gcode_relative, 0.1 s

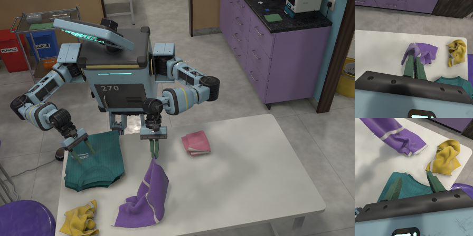R 541 -88 1037, 32 46 -83, 82 -57 0, 65. L 590 237 1102, 53 2 -85, 3 -100 -1, 5. Base. Camera 1591 427 2172, -76 -6 -65, -5 100 -5

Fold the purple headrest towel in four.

T1 G91 G1 X-1.8 Y0.6 Z2.5 A1.8 B-0.9 C2.3 S65.0
T2 G91 G1 X-5.5 Y0.7 Z15.7 A-0.1 B-1.2 C-1.0 S6.6
